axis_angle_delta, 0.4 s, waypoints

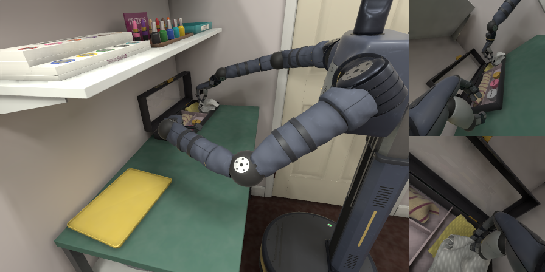R 741 -396 535, 20 -7 -98, 98 -7 21, 0, tips 13 36 125, 21 51 125, 5 51 126, -10 43 56, -22 42 51. L 662 56 560, 19 -46 -87, -33 80 -50, 30, tips 15 -24 124, 23 -69 126, 6 -69 125, -10 -40 66, -21 -39 60. Base. Camera 242 798 1021, 33 -80 -50, -94 -35 -6

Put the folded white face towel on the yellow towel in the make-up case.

right position: 2.1 -0.1 -0.9; rotation: 0.22 0.98 0.03 1.0; thumb: 0.5 3.0 -1.2; index: -0.1 -1.3 -0.5; middle: -0.1 -1.4 -0.8; ring: 0.0 0.0 0.0; little: 0.1 -0.1 0.0
left position: 0.0 0.0 0.0; gripper: 3.0; thumb: 0.0 0.0 0.0; index: 0.0 0.0 0.0; middle: 0.0 0.0 0.0; ring: 0.0 0.0 0.0; little: 0.0 0.1 0.0
base: 0.0 0.0 0.0
